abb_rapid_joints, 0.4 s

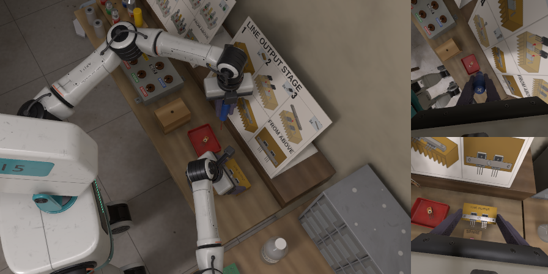R joints 72 13 -81 94 -135 83 66, 547 26 56, 49 11 -87, 21 -98 0, 101. L joints 108 25 -92 67 -77 102 124, 554 169 244, 0 0 -100, 99 -16 0, 27. Torso joints 304. Base. Camera 258 -380 1415, 17 38 -91, 95 -32 4
T_ROB_R: MoveAbsJ [72.0,12.9,-81.1,93.6,-134.7,83.3,66.5], vmax, fine, tool0;
T_ROB_R: g_MoveTo 101.4;
T_ROB_L: MoveAbsJ [108.1,24.9,-91.8,66.8,-77.4,101.6,123.9], vmax, fine, tool0;
T_ROB_L: g_MoveTo 27.0;
Set_torso [303.6];
Set_base [0.0,0.0,0.0];

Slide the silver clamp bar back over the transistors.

T_ROB_R: g_MoveTo 126.6;
T_ROB_L: g_MoveTo 0.1;
Set_base [-0.2,0.0,0.0];
